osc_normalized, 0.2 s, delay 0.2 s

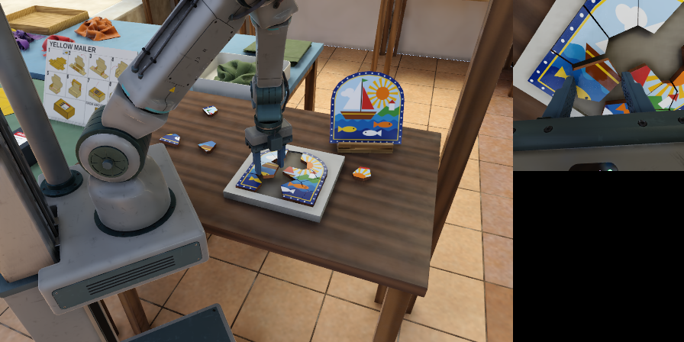R 412 99 58, 0 0 -100, 100 1 0, 55. Base. Camera 65 -648 690, 30 73 -62, 91 -41 -3

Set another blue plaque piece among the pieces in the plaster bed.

[0.000, 0.000, 0.000, 0.000, 0.000, 0.000, 0.19, 0.000, 0.000, 0.000]
